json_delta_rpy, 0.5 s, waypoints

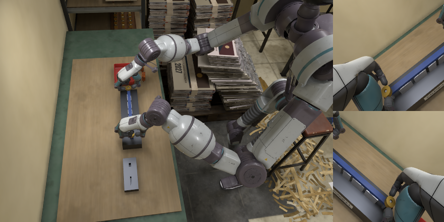R 761 -140 84, 1 -1 -100, 99 15 1, 18, tips 24 31 133, 25 85 135, 9 54 92. L 769 149 83, 0 -1 -100, -99 15 0, 19, tips 24 -31 133, 25 -86 135, 9 -54 92. Camera 774 794 1126, -14 -59 -80, -99 16 6

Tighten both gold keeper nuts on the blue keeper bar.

{"right": {"position": {"x": 4.0, "y": 2.0, "z": 0.6}, "rotation": {"roll": 0.5, "pitch": -0.4, "yaw": 46.6}, "grip": 0.09, "thumb": {"thumb_x": 0.0, "thumb_y": 3.2, "thumb_z": 0.1}, "index": {"index_x": 0.1, "index_y": -5.9, "index_z": 0.0}, "middle": {"middle_x": 0.0, "middle_y": 0.1, "middle_z": 0.6}}, "left": {"position": {"x": -1.7, "y": 2.6, "z": 0.8}, "rotation": {"roll": 0.5, "pitch": -0.3, "yaw": 46.3}, "grip": 0.11, "thumb": {"thumb_x": 0.4, "thumb_y": -1.8, "thumb_z": 0.1}, "index": {"index_x": 0.6, "index_y": 7.0, "index_z": 0.5}, "middle": {"middle_x": 0.0, "middle_y": 0.0, "middle_z": 0.1}}}
